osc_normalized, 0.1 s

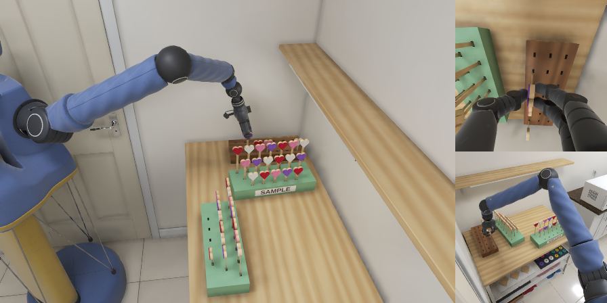R 728 -775 178, 15 -23 -96, 84 54 0, 7, tips 0 -16 176, 15 14 178, -15 14 178. Base. Camera -530 -1324 1119, 70 37 -61, 47 -88 0

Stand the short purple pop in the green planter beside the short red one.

[-0.107, 0.022, 0.024, 0.001, -0.002, -0.044, 1.00, 0.000, 0.000, 0.000, 0.000, 0.000, 0.000, 0.000, 0.000, 0.000, 0.000, 0.000, 0.000]
